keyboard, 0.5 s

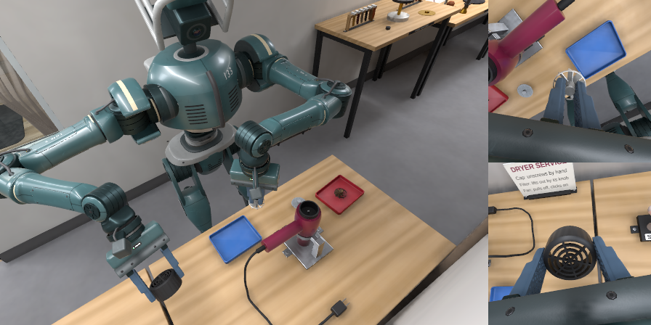R -208 574 214, 44 76 -47, -74 2 -67, 59. L -10 583 428, -1 100 1, -97 -1 22, 13. Base. Camera 812, -5 72 69, 100 7 0

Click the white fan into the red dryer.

R> x10 L> d106 f2 s6 q19 x13
